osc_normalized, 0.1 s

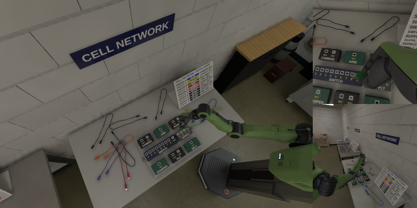R 688 6 1131, -3 64 -76, 64 -57 -51, 2, tips 16 35 125, 16 58 126, 7 45 62, -10 43 55. Base. Camera 743 353 2116, 16 -39 -91, -91 -42 2

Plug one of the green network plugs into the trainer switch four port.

[0.000, 0.000, 0.000, 0.000, 0.000, 0.000, 1.00, -0.003, -0.019, 0.013, -0.003, 0.023, 0.017, 0.000, 0.000, 0.000, 0.000, 0.000, 0.000, 0.000, 0.000, 0.000]
